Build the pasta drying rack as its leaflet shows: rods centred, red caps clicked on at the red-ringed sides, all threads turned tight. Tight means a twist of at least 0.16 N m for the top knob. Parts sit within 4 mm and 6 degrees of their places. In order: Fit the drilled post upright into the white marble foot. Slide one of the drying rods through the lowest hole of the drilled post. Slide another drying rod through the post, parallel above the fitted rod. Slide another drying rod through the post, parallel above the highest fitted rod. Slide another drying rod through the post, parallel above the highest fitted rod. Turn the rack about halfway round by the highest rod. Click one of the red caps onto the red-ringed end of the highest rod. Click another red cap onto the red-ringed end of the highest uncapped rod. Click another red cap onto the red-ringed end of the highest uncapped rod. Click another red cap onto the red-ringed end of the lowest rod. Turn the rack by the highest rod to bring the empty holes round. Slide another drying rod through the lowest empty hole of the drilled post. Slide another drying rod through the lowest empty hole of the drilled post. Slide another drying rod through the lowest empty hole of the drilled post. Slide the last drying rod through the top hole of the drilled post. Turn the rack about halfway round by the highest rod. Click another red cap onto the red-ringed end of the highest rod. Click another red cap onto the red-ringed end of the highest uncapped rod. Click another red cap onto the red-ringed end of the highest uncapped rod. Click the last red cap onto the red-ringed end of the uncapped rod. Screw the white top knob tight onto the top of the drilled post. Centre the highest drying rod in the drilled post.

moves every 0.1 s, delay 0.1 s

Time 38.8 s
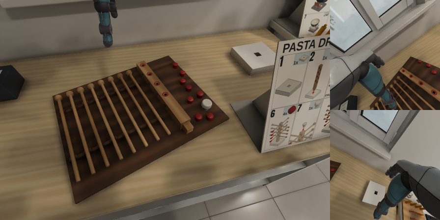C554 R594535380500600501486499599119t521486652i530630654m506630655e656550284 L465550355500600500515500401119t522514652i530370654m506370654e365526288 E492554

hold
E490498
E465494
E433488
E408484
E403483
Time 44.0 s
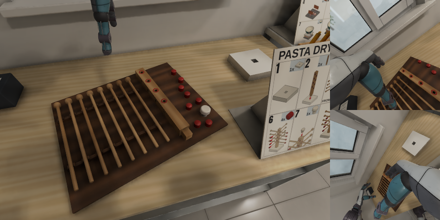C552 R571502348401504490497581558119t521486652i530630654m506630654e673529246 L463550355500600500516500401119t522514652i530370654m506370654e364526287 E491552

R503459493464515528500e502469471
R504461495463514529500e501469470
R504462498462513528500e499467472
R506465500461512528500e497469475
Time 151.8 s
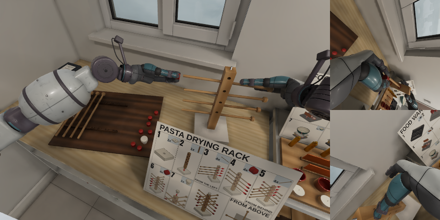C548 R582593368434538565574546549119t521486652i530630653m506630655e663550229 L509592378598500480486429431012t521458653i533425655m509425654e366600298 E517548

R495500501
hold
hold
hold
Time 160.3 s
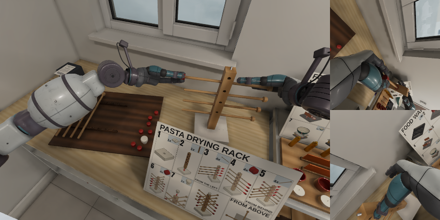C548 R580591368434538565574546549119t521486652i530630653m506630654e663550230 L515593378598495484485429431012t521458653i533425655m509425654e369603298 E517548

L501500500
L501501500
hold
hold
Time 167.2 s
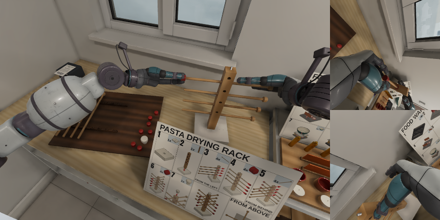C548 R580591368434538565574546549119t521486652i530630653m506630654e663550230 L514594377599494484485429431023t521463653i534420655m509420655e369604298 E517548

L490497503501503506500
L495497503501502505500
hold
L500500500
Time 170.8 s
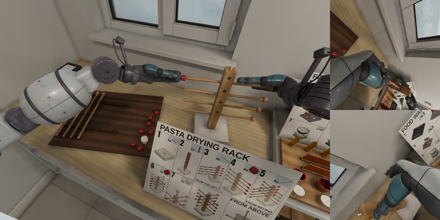C548 R580591368434538565574546549119t521486652i530630653m506630654e663550230 L510593378598501482487429430000t521449653i534437655m509437654e366600299 E517548

Lt500498499
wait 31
L502501500
L504501499
L505501499
L505500499
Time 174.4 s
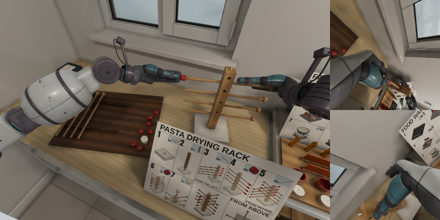C548 R580591368434538565574546549119t521486652i530630653m506630654e663550230 L511593378598501482488429430000t521449652i533436654m509437654e367600299 E517548

R497500501 L506500499
R494500501e499498505 L507500498
R492500502 L509500497
R490499502m500497501 L510500496t501488496i499506498m500503499
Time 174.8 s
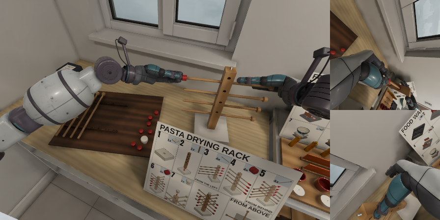C548 R580591368434538565574546549119t521486652i530630653m506632654e663550230 L512593378598501482488429430000t521450653i533437654m508439652e368601300 E517548

R488500502500500500500m500496502 L512500495t502477491i497511495m499507497
R486500502m500494502 L513500495t504472488i497513494m499509496
Rm500492503 L513500495i497511495
Rm501490503 Lt503477491i497512496m500507498
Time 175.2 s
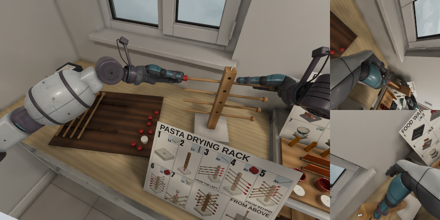C548 R580591368435539565575545548119t521486652i530630653m505636653e663549231 L513593378598501482488429430000t521448652i533438654m508441651e368601300 E517548

Rm501489504 Lt503481493i497510497m500506499
R485500502m501488504 Lt503480492i497510496
Rm500487504
R485500502m500487503 Lt503478491i497509495m499506498
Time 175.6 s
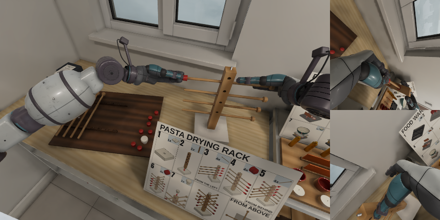C548 R580591368435539565575545548119t521486652i530630653m506635653e663549231 L513593378598501482488430430000t522448652i534439654m508441651e368601300 E517548

Rm500487503 Lt503477490i497510495
Rm500487503
Lt503475489i496511495m499507497
R486500502m501488503
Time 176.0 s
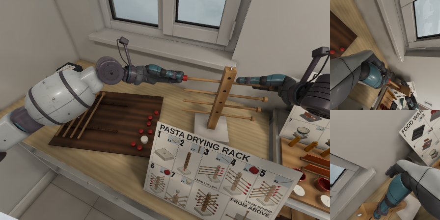C548 R580591368435539565575545548119t521486652i530630653m506631654e663549231 L513593378598501482488430430000t522447652i534438654m508441651e368601300 E517548

R489500501 L509500497
R493500501m501489503 L506500498t504475489i497514494m500508497
R497500500 L503500499i497512494m501507497
R501501500m500494502 L500501500
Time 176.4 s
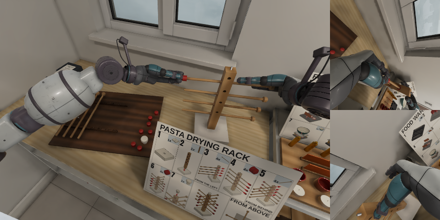C548 R580591368434539565575545549119t521486652i530630653m506625656e663549230 L513593378598501482488429430000t521446652i534438654m507441651e368601300 E517548

R505501499m500497501 L497501501
R508500499m500501500 L494500501
R507500499m500505499 L495500501t502479491i497512495m498508496
R504500499m499508498 Lt502477490
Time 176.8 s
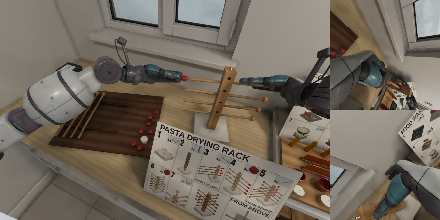C548 R582591368434538565575546549119t521486652i530630653m506622657e664550228 L511593378598501482488429430000t522446652i533437654m510440652e367601299 E517548

Rm499507498 Lt502476489i497513494m498509495
hold
Rm500502499
Li496513495
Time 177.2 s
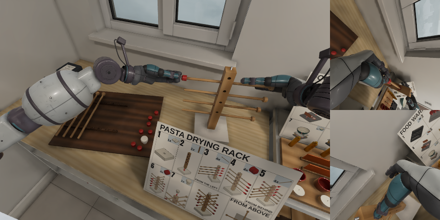C548 R583591367434538565575546548119t521486652i530630653m505629655e664549228 L511593378598501482488429430000t522445652i534437654m508440652e367600299 E517548

hold
Lt501484493i498509497m499505498
Lt500491496i499505498m499501500
Lt499499498i500502499m500498501
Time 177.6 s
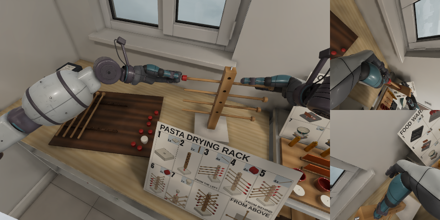C548 R583591367434538565575546548119t521486652i530630653m506630654e664550228 L511593378598501482487429430000t522445652i534437655m508440652e367600299 E517548

Lt499504500i500499500m500496502
Li501499500m500496502
hold
hold
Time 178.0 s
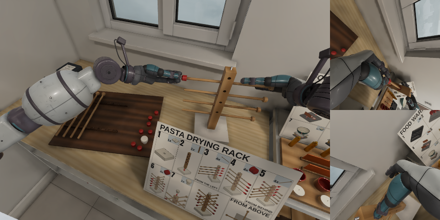C548 R583591367434538565575546548119t521486652i530630653m506630654e664550228 L511593378598501482487429430000t521449651i535436655m507437654e367600299 E517548

Lt499497499i499502500m500501500
Lt501486495i498507497m500506497
Lt502476490i496512495m499511494
hold
Lt502487495i498506498m500506497
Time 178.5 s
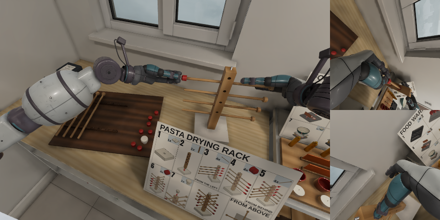C548 R583591367434538565575546548119t521486652i530630653m506630654e664550228 L511593378598501482487429430000t520445650i534438654m506438653e367600299 E517548

Lt501496498i499503499m502502499
Lt500503500i501500500m502498501
Lt499505501i500499500m501497501
Lm500498501
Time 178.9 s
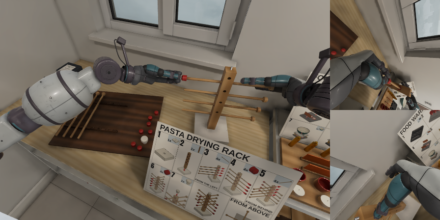C548 R583591367434538565575546549119t521486652i530630653m506630654e664550228 L511593378598501482487429430000t521446650i535436654m507437653e367600299 E517548

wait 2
Lt500498499i500502499m500501499
Lt501487495i498507497m500507497
Lt502477490i497512495m499511494
Lt502482493i497509497m500509496
Lt501491497i498505499m501504498
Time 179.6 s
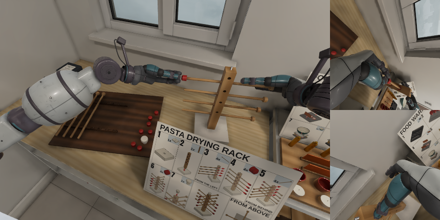C548 R583591367434538565575546548119t521486652i530630653m506630654e664550228 L511593378598501482487429430000t520444649i534438653m505438653e367600299 E517548

Lt501500500i499501500m502500500
Lt500506502i500498501m501497502
Lm500498501
hold
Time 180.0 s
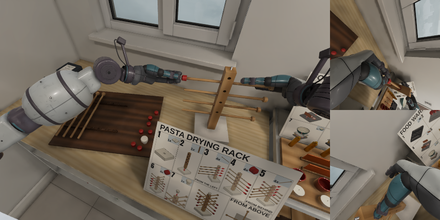C548 R583591367434538565575546549119t521486652i530630653m506630654e664550228 L511593378598501482487429430000t520447651i534436655m507436655e367600299 E517548

hold
Lt500498499i500502499m500501499
Lt501486495i498508497m500507497
Lt503476490i497512494m499512494
Lt502481492i497510495m500509495
Lt501490496i498505497m501505497
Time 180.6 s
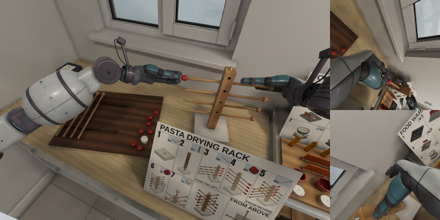C548 R583591367434538565575546548119t521486652i530630653m506630654e664550228 L511593378598501482487429430000t520444650i534438654m505439653e367600299 E517548

Lt500500499i499502499m503499500
Lt499507502i500499501m502497502
hold
Lt499505501m500498501
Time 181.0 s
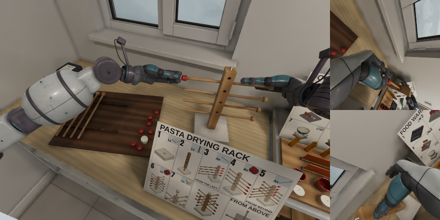C548 R583591367434538565575546548119t521486652i530630653m506630654e664550228 L511593378598501482487429430000t521446650i534436655m507437654e367600299 E517548

hold
hold
Lt500492497i499505498m499504498
Lt502481493i497510496m499509495
Lt503475490i497512494m499512493
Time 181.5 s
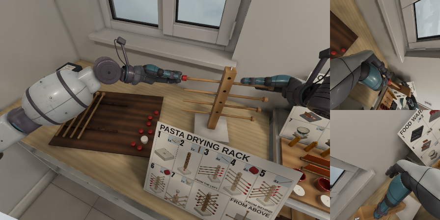C548 R583591367434538565575546549119t521486652i530630653m506630654e664550228 L511593378598501482487429430000t520449650i534437655m507436654e367600299 E517548

Lt502483494i498508497m500508496
Lt501493497i499504498m502503498
Lt500503501i499500500m503499501
Lt499509503i500498501m503496502
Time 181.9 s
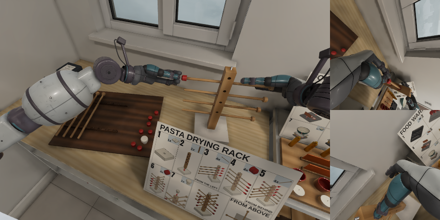C548 R583591367434538565575546549119t521486652i530630653m506630654e664550228 L511593378598501482487429430000t520441649i535438654m504439653e367600299 E517548

Lt499508502m501497502
hold
Lt499506501
hold
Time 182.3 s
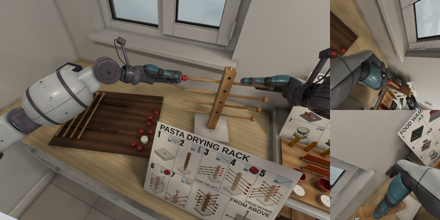C548 R583591367434538565575546548119t521486652i530630653m506630654e664550228 L511593378598501482487429430000t520448650i535436655m507435655e367600299 E517548

Lt501493498i498504498m500504498
Lt502482494i497509496m500509495
Lt504475490i496512494m499513493
Lt503480493i497509496m500510495
